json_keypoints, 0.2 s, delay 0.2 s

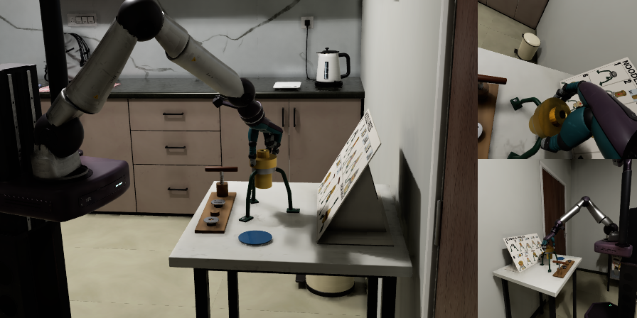R 412 427 162, -1 1 -100, 23 97 1, 74, tips 14 2 125, 26 89 126, 7 91 125, -10 43 56, -22 42 51. Base. Camera 1043 -1085 630, -41 87 -28, 91 42 -3
{"arm": {"points": [412.6, 426.1, 281.7, 400.8, 381.7, 161.4, 422.3, 472.7, 162.1], "thumb": [14.5, 1.6, 124.8], "index": [26.1, 89.0, 125.6], "middle": [7.2, 91.1, 125.4], "ring": [-9.9, 43.2, 55.9], "little": [-21.5, 41.5, 50.9]}, "base": [0.0, 0.0, 0.000]}

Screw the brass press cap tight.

{"arm": {"points": [413.1, 425.7, 281.8, 398.7, 370.6, 161.5, 426.1, 482.4, 162.1], "thumb": [14.6, -7.1, 124.0], "index": [24.1, 101.5, 125.6], "middle": [6.5, 102.3, 125.5], "ring": [-9.9, 41.9, 60.3], "little": [-21.6, 39.3, 56.1]}, "base": [0.2, 0.1, -0.001]}
